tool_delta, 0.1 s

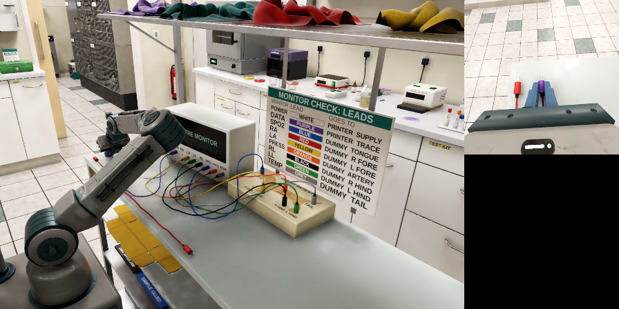R -489 555 1274, -43 74 52, 77 0 64, 12. Base. Camera 1437, 0 40 92, 100 -1 0

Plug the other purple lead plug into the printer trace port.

R507502487508486491488 B500500500
